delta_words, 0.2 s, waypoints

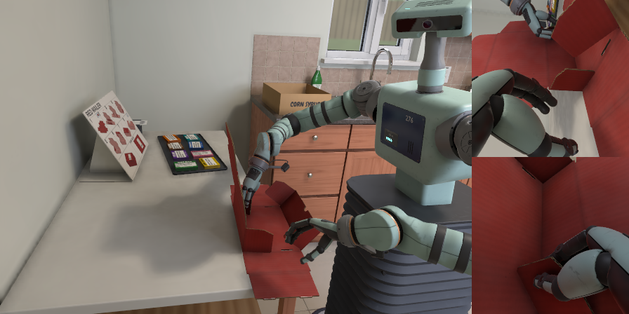R 57 519 937, -16 98 8, -47 -1 -88, 0, tips 15 35 104, 18 46 105, 6 43 104. L 163 467 637, -65 76 -7, 40 26 -88, 44, tips 12 -11 105, 18 -68 105, 4 -68 105. Base. Camera 1359, 2 36 93, 100 -5 0

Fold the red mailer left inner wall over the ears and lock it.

R left 1 down 11 away 2 tipright 1t503531481i497478488m498490495 L right 25 down 29 near 24 tipaway 1 cw 2 tipleft 8 close 1i500500500m500500500 B500500500
